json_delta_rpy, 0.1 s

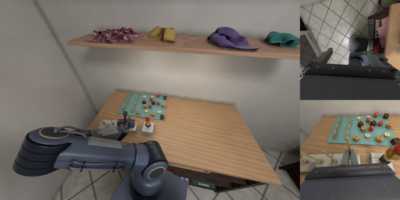R 351 -418 942, 35 -74 -57, -91 -42 0, 5. L 371 247 1284, 0 0 -100, 0 -100 0, 110. Base. Head -64 43. Camera 9 -74 1576, 32 -65 -69, -90 -44 0

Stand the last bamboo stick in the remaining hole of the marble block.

{"right": {"position": {"x": 0.0, "y": 0.2, "z": -0.6}, "grip": 0.00}}
